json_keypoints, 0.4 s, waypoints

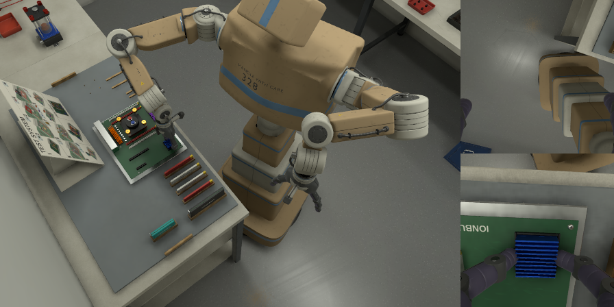R 307 -304 50, 1 1 -100, 34 94 1, 34, tips 0 -26 145, 0 24 146. L 369 255 360, 0 0 -100, 0 -100 0, 126, tips 0 75 146, 0 -74 147. Base. Camera 811 318 1388, -39 -26 -88, -54 84 0
{"right": {"points": [305.4, -305.1, 170.4, 297.6, -329.5, 50.1, 315.8, -279.1, 50.7], "thumb": [0.0, -26.4, 145.3], "index": [0.0, 23.9, 145.8]}, "left": {"points": [369.3, 254.4, 480.2, 369.0, 181.5, 360.2, 369.2, 327.6, 360.3], "thumb": [0.0, 74.6, 146.0], "index": [0.0, -74.0, 146.6]}, "base": [0.0, 0.0, 0.000]}

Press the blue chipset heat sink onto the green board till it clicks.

{"right": {"points": [306.7, -305.2, 171.0, 295.8, -333.7, 50.8, 317.4, -275.2, 51.2], "thumb": [0.0, -32.0, 145.4], "index": [0.0, 29.0, 146.2]}, "left": {"points": [369.2, 254.5, 480.2, 369.0, 181.5, 360.2, 369.2, 327.6, 360.2]}, "base": [0.0, -0.1, -0.001]}
